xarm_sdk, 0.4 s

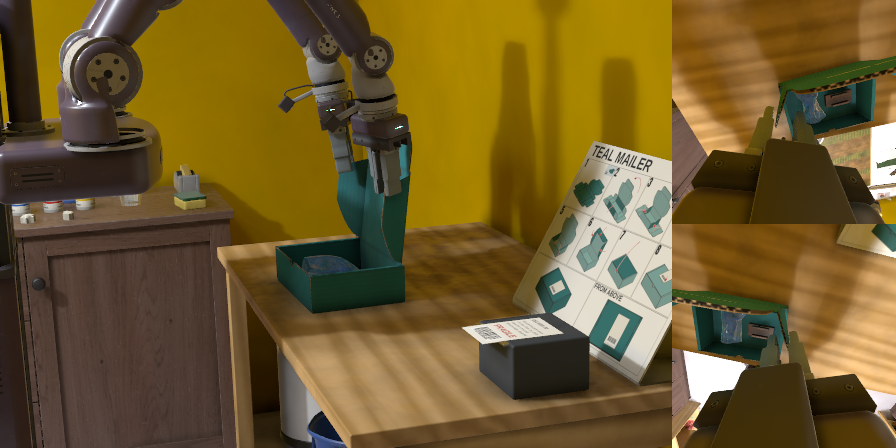R 515 -128 985, 13 10 -99, 39 -92 -4, 16. L 507 115 986, 13 -10 -99, -38 -92 4, 30. Base. Camera -13 -1885 1322, 24 95 -21, 97 -25 -4
right.set_servo_cartesian([515.0, -127.5, 985.5, -177.6, -8.8, 22.5])
right.set_gripper_position(149)
left.set_servo_cartesian([507.0, 114.7, 986.2, 177.4, -9.0, -21.9])
left.set_gripper_position(271)
base.move(0.0, 0.0, 0.0)

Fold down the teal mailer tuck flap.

right.set_servo_cartesian([515.5, -128.5, 994.9, -178.1, -8.7, 24.1])
right.set_gripper_position(273)
left.set_servo_cartesian([506.5, 116.6, 994.8, 177.8, -8.8, -23.4])
base.move(0.1, 0.2, 0.0)
